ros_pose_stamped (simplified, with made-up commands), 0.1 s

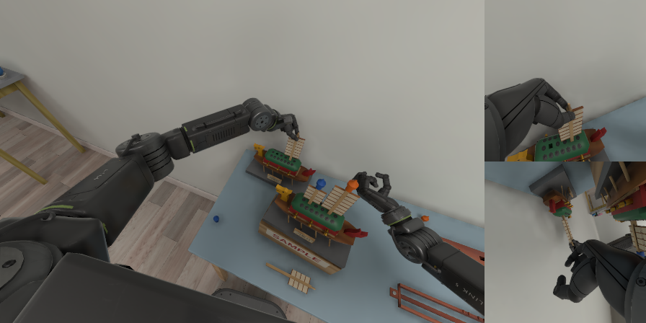R 537 -259 245, 94 2 35, 9 95 -30, 10, tips 15 23 90, 14 56 91, 5 36 62, -8 34 55, -18 33 50. L 635 -39 236, -7 -58 -81, -98 19 -5, 0, tips 15 -31 104, 14 -45 105, 6 -38 53, -8 -36 47, -18 -35 43. Base. Head 15 52. Camera 126 17 715, 59 16 -79, 25 -97 0
right_pose: {position: {x: 0.5370, y: -0.2586, z: 0.2452}, orientation: {x: -0.100, y: 0.561, z: -0.125, w: 0.812}}
right_gripper: {position: 0.0104}
right_thumb: {thumb_x: 0.0149, thumb_y: 0.0230, thumb_z: 0.0903}
right_index: {index_x: 0.0144, index_y: 0.0556, index_z: 0.0913}
right_middle: {middle_x: 0.0055, middle_y: 0.0364, middle_z: 0.0624}
right_ring: {ring_x: -0.0082, ring_y: 0.0338, ring_z: 0.0553}
right_little: {little_x: -0.0180, little_y: 0.0326, little_z: 0.0497}
left_pose: {position: {x: 0.6346, y: -0.0388, z: 0.2357}, orientation: {x: 0.599, y: -0.739, z: 0.215, w: 0.221}}
left_gripper: {position: 0.0000}
left_thumb: {thumb_x: 0.0146, thumb_y: -0.0311, thumb_z: 0.1039}
left_index: {index_x: 0.0137, index_y: -0.0450, index_z: 0.1053}
left_middle: {middle_x: 0.0057, middle_y: -0.0376, middle_z: 0.0533}
left_ring: {ring_x: -0.0081, ring_y: -0.0363, ring_z: 0.0472}
left_little: {little_x: -0.0182, little_y: -0.0347, little_z: 0.0433}
base: {forward: 0.0000, left: 0.0000, turn_left: 0.000}
head: {pan: 0.254, tilt: 0.909}

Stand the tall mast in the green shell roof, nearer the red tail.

right_pose: {position: {x: 0.5373, y: -0.2587, z: 0.2451}, orientation: {x: -0.099, y: 0.561, z: -0.125, w: 0.812}}
right_gripper: {position: 0.0106}
right_thumb: {thumb_x: 0.0149, thumb_y: 0.0227, thumb_z: 0.0905}
right_index: {index_x: 0.0149, index_y: 0.0559, index_z: 0.0913}
right_middle: {middle_x: 0.0055, middle_y: 0.0365, middle_z: 0.0619}
right_ring: {ring_x: -0.0082, ring_y: 0.0337, ring_z: 0.0553}
right_little: {little_x: -0.0178, little_y: 0.0326, little_z: 0.0498}
left_pose: {position: {x: 0.6345, y: -0.0391, z: 0.2318}, orientation: {x: 0.592, y: -0.744, z: 0.213, w: 0.223}}
left_gripper: {position: 0.0002}
left_thumb: {thumb_x: 0.0185, thumb_y: -0.0647, thumb_z: 0.0840}
left_index: {index_x: 0.0218, index_y: -0.0110, index_z: 0.0823}
left_middle: {middle_x: 0.0057, middle_y: -0.0376, middle_z: 0.0523}
left_ring: {ring_x: -0.0082, ring_y: -0.0365, ring_z: 0.0471}
left_little: {little_x: -0.0177, little_y: -0.0339, little_z: 0.0439}
base: {forward: -0.0001, left: -0.0002, turn_left: 0.000}
